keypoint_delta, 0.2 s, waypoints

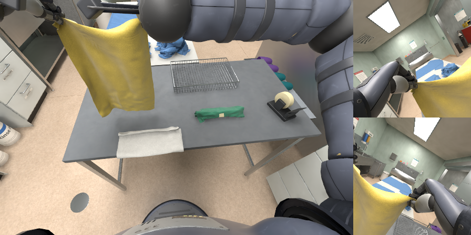R -84 171 432, -24 78 58, -7 -61 79, 0, tips 15 43 124, 22 50 126, 5 49 126, -13 47 122, -27 49 110. L -293 151 414, 7 78 62, 5 62 -78, 0, tips 16 -41 126, 22 -54 127, 4 -48 125, -13 -47 122, -28 -49 110. Base. Head -6 54. Camera 1441, 0 81 58, 100 0 0

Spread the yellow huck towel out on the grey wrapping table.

R500490501507500501506500501t504531484i497482492m500491494r500501500l500500500 L504505497499501499499501499t504460480i497525488m501509495r500500500l500499500 B500500500 E499500
